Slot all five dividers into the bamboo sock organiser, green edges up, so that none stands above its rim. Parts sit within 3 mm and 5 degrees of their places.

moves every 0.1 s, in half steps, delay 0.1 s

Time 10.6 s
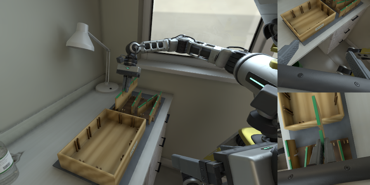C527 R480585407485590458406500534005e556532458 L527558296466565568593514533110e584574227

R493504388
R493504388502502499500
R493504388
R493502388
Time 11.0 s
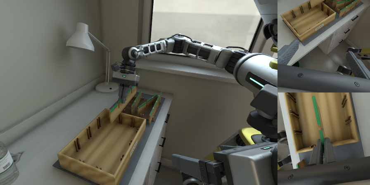C527 R479586383485590459406500535005e547530448 L527558296466565568593514533110e584574227

R493502388
R493504388500502500500
R493506388502502499500
R493506393
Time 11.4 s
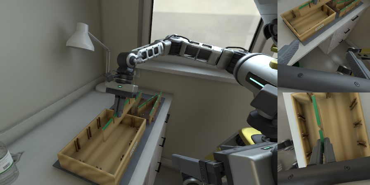C527 R477587359485590459406501535005e538530433 L527558296466565568593514533110e584574227

R496510414e478500428
R498514445
R498510474
hold
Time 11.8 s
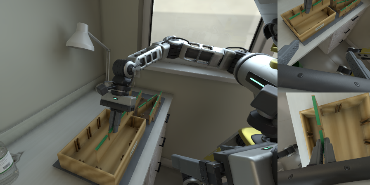C527 R476589343485590460406501535005e533530418 L527558296466565568593514533110e584574227

hold
hold
R502502504503500501500
R503508505
R502514504
